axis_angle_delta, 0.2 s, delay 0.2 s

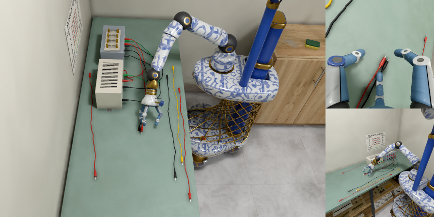R 477 476 48, 3 68 -73, 98 14 17, 77, tips 0 -46 147, 40 23 146, -41 23 147. Base. Camera 438 1528 1397, -2 -65 -76, -100 -6 7

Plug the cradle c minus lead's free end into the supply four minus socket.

position: 0.0 -0.1 -1.6; rotation: -0.29 -0.94 -0.17 0.1; gripper: 7.7; thumb: 0.0 0.0 -0.1; index: 0.0 -0.1 0.0; middle: 0.0 0.0 0.0
base: 0.0 0.0 0.0
